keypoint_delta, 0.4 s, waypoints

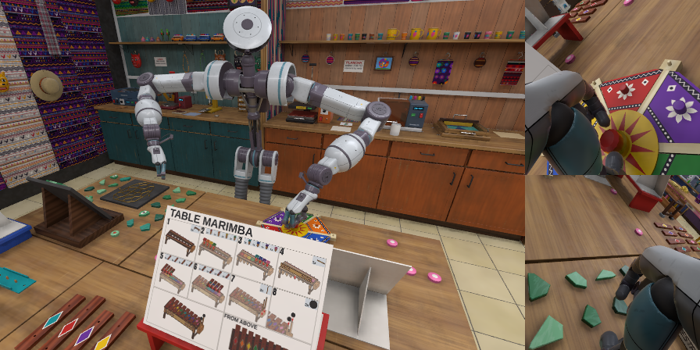R -538 620 1290, -1 100 -1, 37 0 -93, 31, tips 24 22 136, 24 94 137, 9 54 93. L 150 699 961, 1 100 0, 75 -1 66, 24, tips 25 -27 133, 25 -89 135, 8 -54 93. Base. Camera 1536, 0 43 90, 100 -1 0

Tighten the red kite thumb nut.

R500501499502499498499500507t500500500i500499499m500500499 L500501500494499496506499506t500495500i501506500m500500499 B500500500
